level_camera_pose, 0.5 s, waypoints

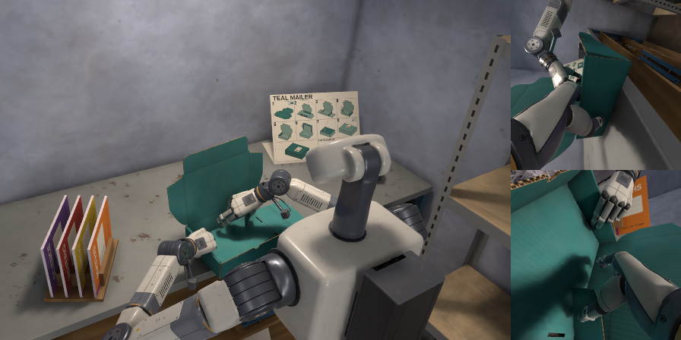R 14 1033 1294, -26 87 42, -85 0 -52, 96, tips 15 -13 123, 24 106 124, 6 106 126, -10 40 66, -22 39 60. L -95 1054 1151, -19 73 66, -88 18 -45, 3, tips 16 -33 123, 24 -51 126, 6 -51 125, -10 -44 57, -22 -42 51. Base. Camera 1923, 4 54 84, 100 -8 0
R504758574474587542415500448096t500500500i500500500m500500500r500500500l500500500 L476763538481573566412518455003t500500500i500500500m500500500r500500500l500500500 B500500500

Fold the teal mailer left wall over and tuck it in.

R504758573473586543415500447096t500500501 L477764537481572567412519456001t505463481i494521489m498517489r500501499l500500499
